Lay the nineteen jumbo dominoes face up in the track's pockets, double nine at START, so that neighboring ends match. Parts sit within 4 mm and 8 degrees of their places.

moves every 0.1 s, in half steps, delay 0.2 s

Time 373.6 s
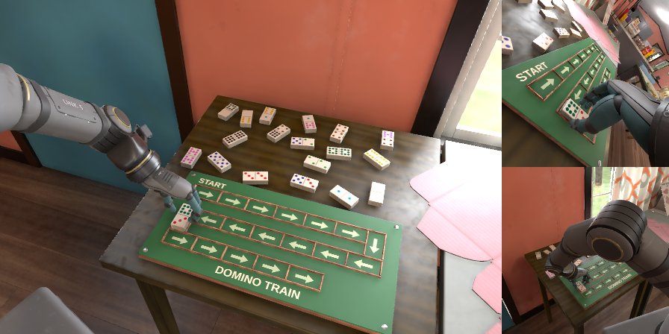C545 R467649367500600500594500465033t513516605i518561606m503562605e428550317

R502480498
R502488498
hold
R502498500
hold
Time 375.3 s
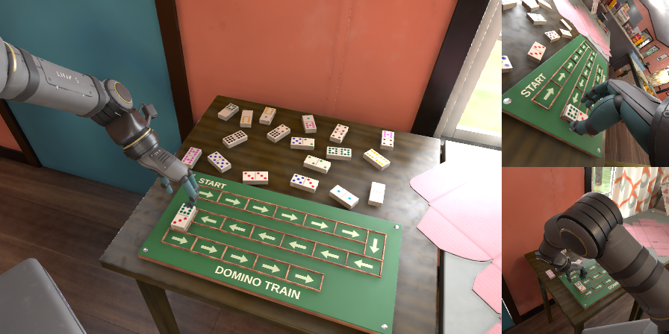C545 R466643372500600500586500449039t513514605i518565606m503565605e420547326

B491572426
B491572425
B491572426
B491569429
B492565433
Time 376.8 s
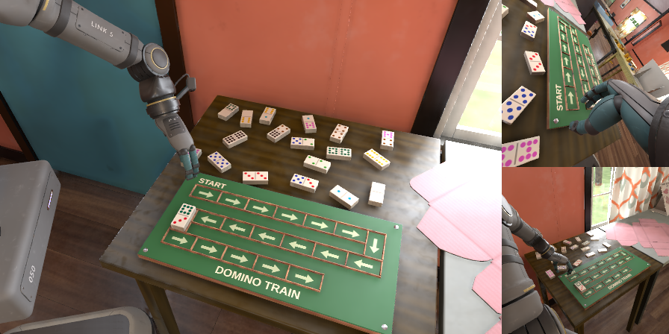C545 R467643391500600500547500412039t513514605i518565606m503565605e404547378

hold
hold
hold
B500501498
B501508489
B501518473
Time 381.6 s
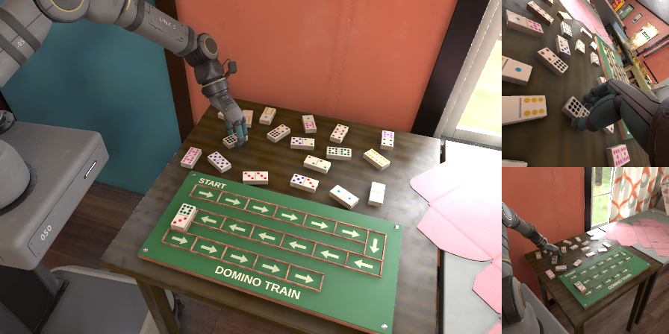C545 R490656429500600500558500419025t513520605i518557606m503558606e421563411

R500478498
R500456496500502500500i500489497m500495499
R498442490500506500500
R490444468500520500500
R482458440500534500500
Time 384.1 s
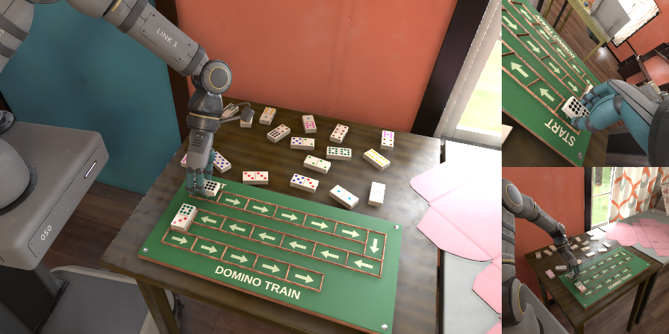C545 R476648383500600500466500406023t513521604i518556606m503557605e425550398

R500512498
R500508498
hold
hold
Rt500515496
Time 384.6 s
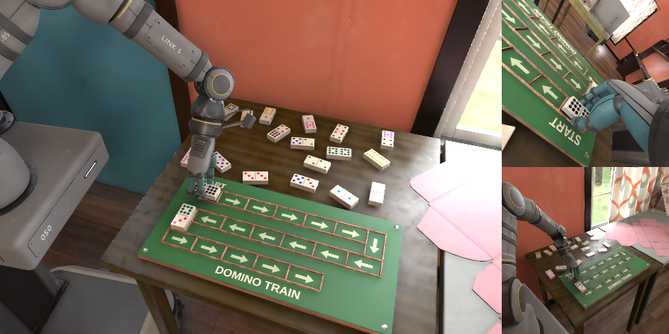C545 R476652383500600500463500407023t514521604i518556606m503557605e426552399

hold
hold
R500500498t501507499i499495499m500498499
R500502498t501500500i500500501m500499500
Rt501499500i500501500m500501500
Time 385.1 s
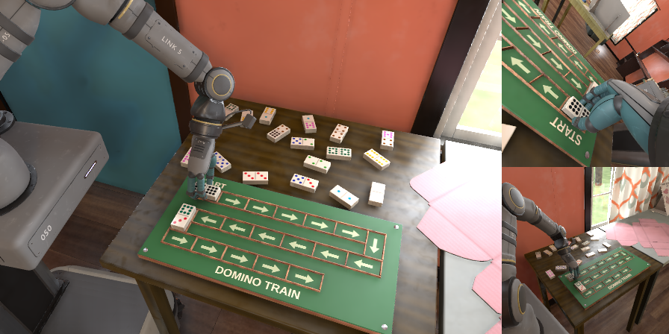C545 R476652383500600500463500407023t513521604i518556606m503557605e426552399

R500498498t501499500i500502500m500502500
R500492498t500498500i500502499m500503500
R500484500500498500500t500497500i500503500m500503500
R500472506500494500500t500493500i500507500m500506500
R502462520500488500500t500495500i500506500
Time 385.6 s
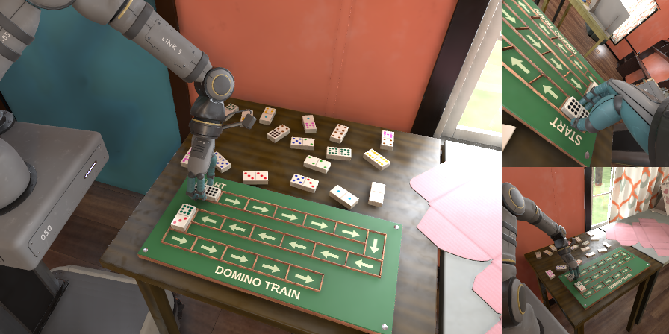C545 R476652383500600500463500407028t513519605i518559606m503560606e426552399

R506464552500472500500
R511472588500454500500
R515486622500436500500
R517494642500426500500
R517498652500420500500
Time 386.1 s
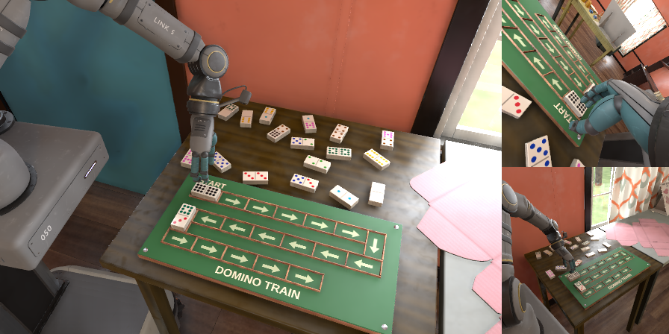C545 R478645394500600500483500401039t513513605i518565606m503565606e422549400

R517498656502418500500
R517498656502418500500
R517500654502418500500
R519504652500420498500
R517510644502424498500
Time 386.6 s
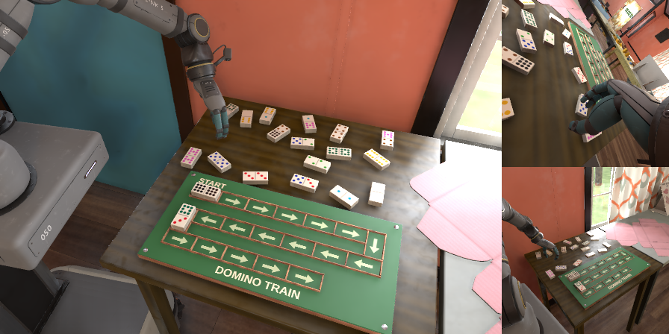C545 R482645428499600500542500409039t513513605i518566606m503565606e417554409

R515520618502438500500
R511526584502454500500
R508526546502474500500
R504518520
R502510504
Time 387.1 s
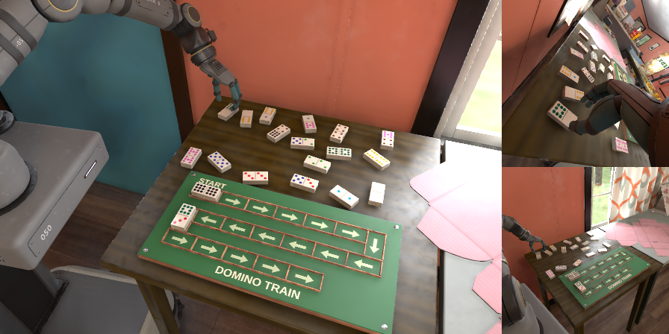C545 R485648455500600499580500440039t513513605i518566606m503565606e416564415

hold
hold
R502500498500500500500
hold
hold
R500514496
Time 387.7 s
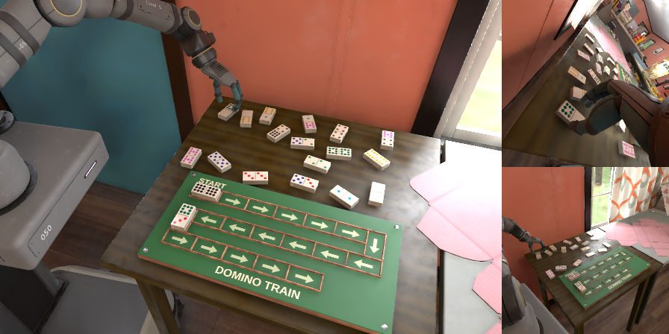C545 R485650456500600500582500442039t513513605i518566606m503565606e416567416

R500528496500498500500t500504500i500496500m500497500
R500534498t500506500i500494500m500494500
R500526500
R500516498t499505500i500493500m500494500
Rt499505500i500493500m500494500
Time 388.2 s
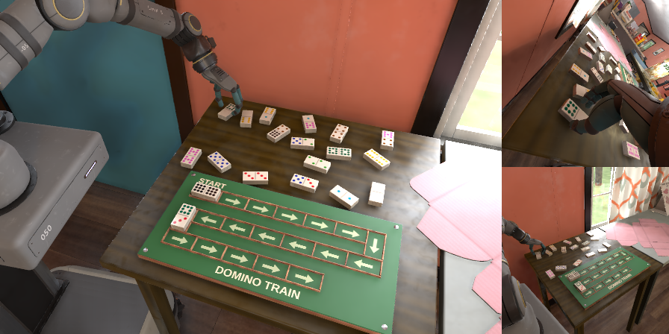C545 R485654456500600500582500443034t513516605i518563606m503563606e417569417

Ri500493500m500494500
Rt500501499i499497499m500499499
Rt501507498i499495498m500499499
R500498500t501513496i499493497m501498498
R500488500t502516496i500491497m501496498
R500476498
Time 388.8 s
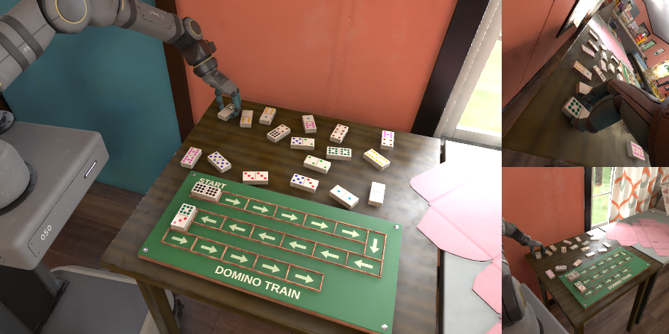C545 R485656456500600500582500443025t513519605i518556606m503557605e417571417

R502456494500498500500t501514497
R502442486500494500500
R506444460500480500500
R509458430500462500500
R513476392500442500500
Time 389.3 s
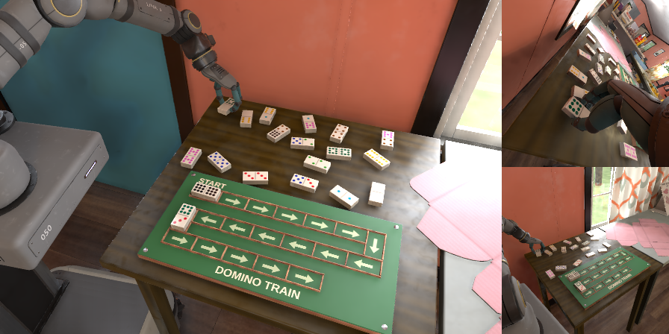C545 R485650456500600500583500444023t513521604i518556605m504557605e416566416

R513488366500428500500
R511496348500420500500
R509502344500416500500
R507504344498416502500
R507504346498416504500e508490482
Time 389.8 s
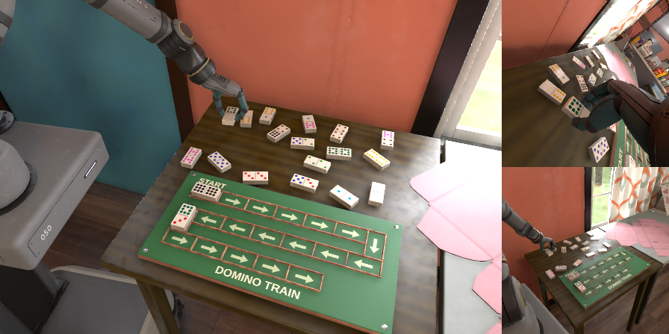C545 R488644433501600500599499484023t513521604i518556605m504557605e412545404

R509500346500416504500
R511500346502414502500
R515498346502414500500e586524451
R515500346502416500500e596540445
R513502350500418500500e598552439
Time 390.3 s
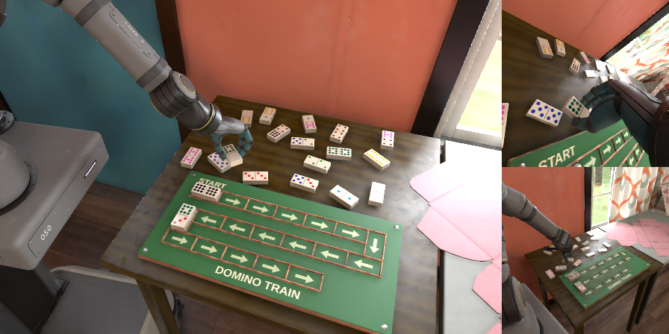C545 R490645399500600499588500547023t513521604i518556605m504557605e416541396

R511506356500422502500e595560429
R507512382500436502500e578558435
R505516414502452502500
R502514452502472500500t502514496m499496499
R502510478
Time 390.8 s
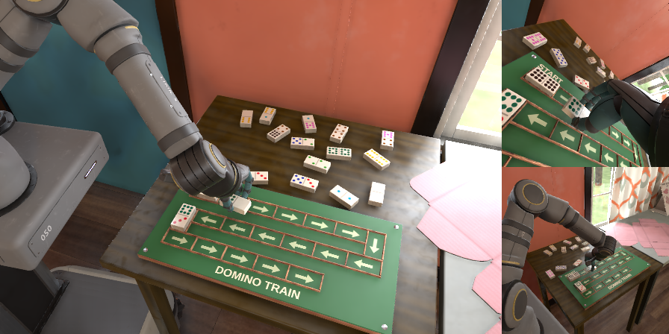C545 R493646367500600499545501589023t513521604i518556605m504557605e436552383

hold
R500502500
hold
hold
hold
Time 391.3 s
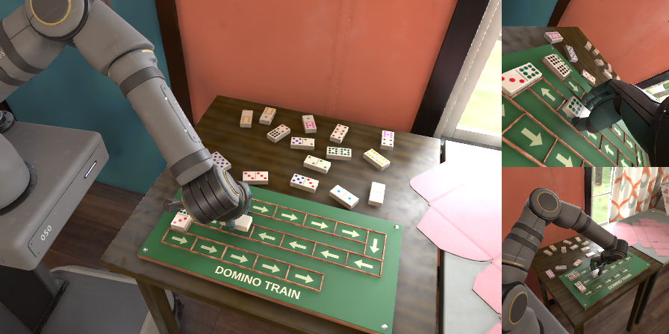C545 R493648361500600500534500594023t513521604i518556605m503557605e441556378

R502508500
R502516500
R502520500
R500516500
R500512498
R500508498
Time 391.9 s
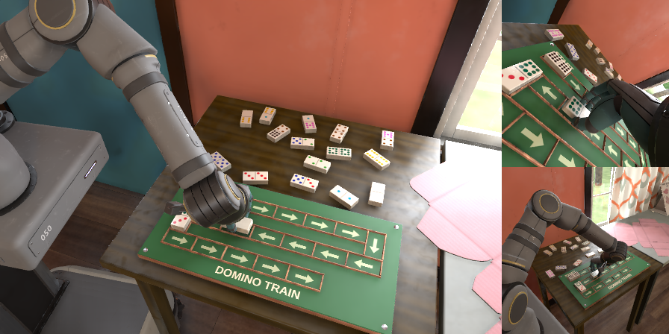C545 R494651361500600500534500594023t513521604i518556605m503557605e442557378

hold
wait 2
R500500500t501510498i499493498m500497499
Rt500503500i500497500m500499500
Rt500499500i500501500m500501500
R500498498t500499500m500502500
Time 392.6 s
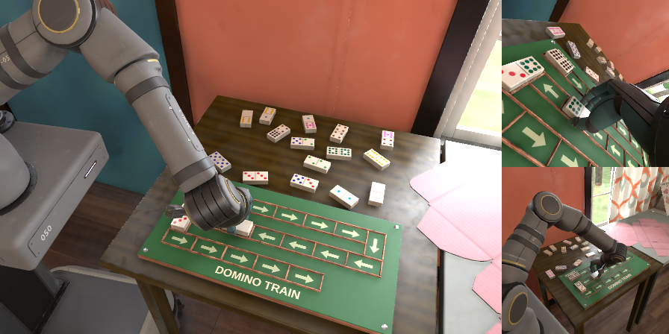C545 R494652361500600500534500594023t513521604i518556605m503557605e442559378

R500492498t500499500i500502500m500502500
R500484500500498500500t500498500i500503500m500503500
R502472506t500494500i500507500m500506500
R506462516500494500500t500495500
R514464540500488500500
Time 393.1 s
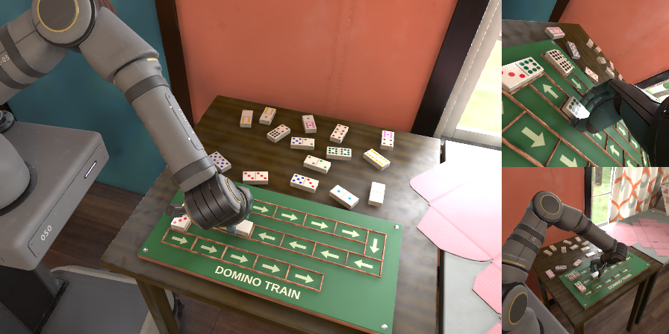C545 R494651361500600500534500594028t513518605i518559606m503559605e442558378

R524472566500482500500m501502500
R533486594500474500500
R539494610500470500500
R541502616500468500500e506536536
R539508610500470500500
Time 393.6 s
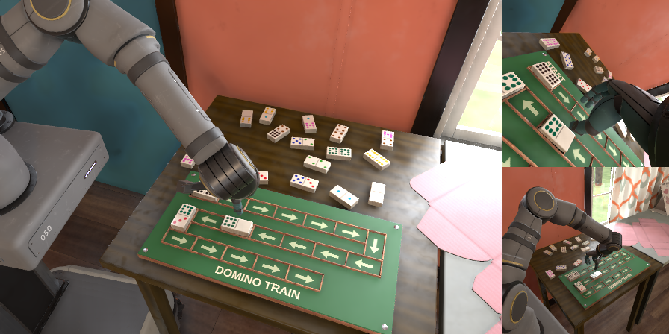C545 R497645372500600500524500597039t512514604i518565606m503565605e440556381

R531520592502476500500
R522526568502482500500
R512526538502490498500
R506518516
R502510502
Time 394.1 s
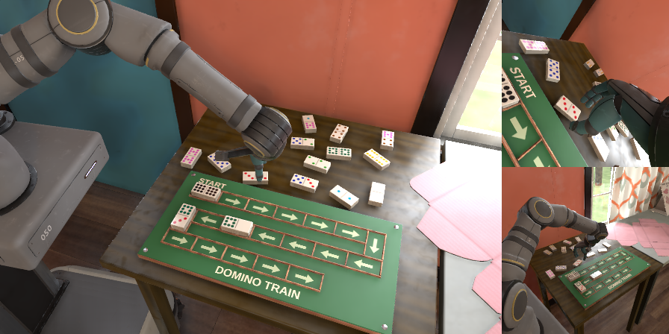C545 R505648394499600500503500600039t512514605i518565606m504565605e442564387

R500502498500500500500
hold
hold
R500514498
R502528500t500503500i499497500m500497500
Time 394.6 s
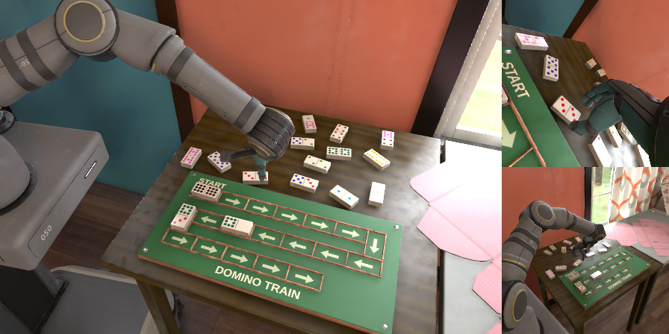C545 R506650396500600500501500600039t512514605i518565606m504565605e442567388

R500534500t500506500i499494500m500495500
R500526498
R500514498t500505500i500494500m500495500
Rt500504500i500494500m500495500
Rt500504500i500494500m500495500
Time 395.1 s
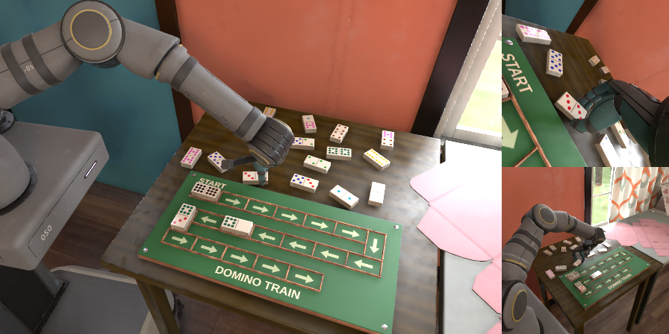C545 R506656396500600500501500600029t513518605i517560606m504561605e444569387

Rt500499500i500499500m500495500
Rt500504499i500497499m500500499
R500498498t501510498i500494498m500499499
R500490498t501516496i500491497m500498498
R498478498m500496499
R496458496i500490498
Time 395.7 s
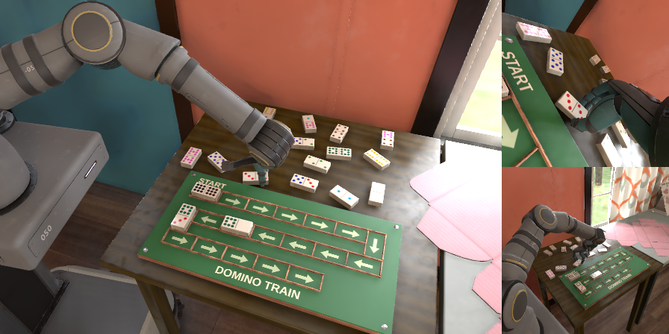C545 R506656396500600500501500600025t513519605i517556605m504557605e444570387

R492444490500502500500
R476444470500506500500m500495499
R454458444500512500500
R429476415500518500500
R411490393500522500500
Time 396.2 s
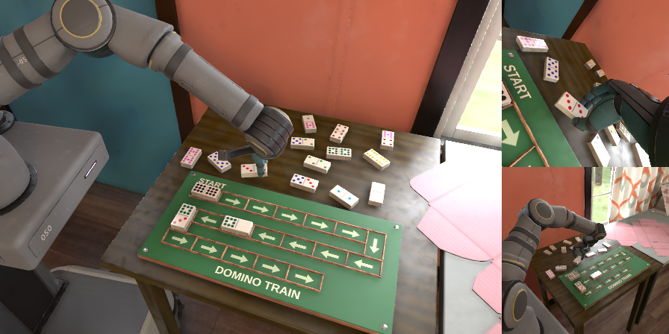C545 R505648395500600500502500600023t512521604i518556606m504557605e441564388

R401496381500526502500e474446480
R397500377500526502500e480456474
R399502379500526502500e486466470
R405506385500524502500
R421512405500520502500
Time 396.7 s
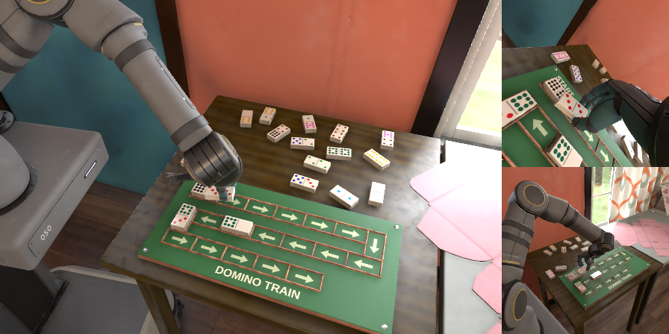C545 R486645373501600500519500598023t512521604i518556606m504557605e435550384

R441516430500516502500
R466516460
R484512480
hold
R500502498
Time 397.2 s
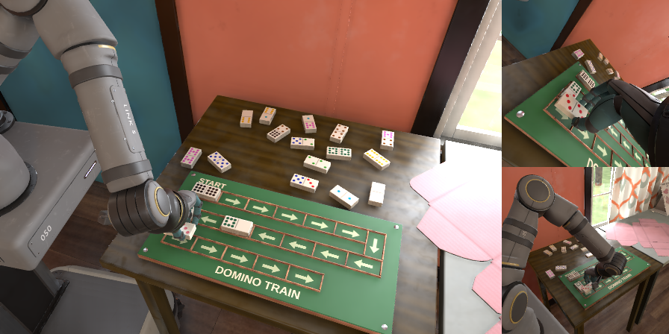C545 R470647354500600500533499594023t512521604i518556606m504557605e435547377

Rt503514497i499490497
hold
hold
R502506500500508500500
R504514500500514500500
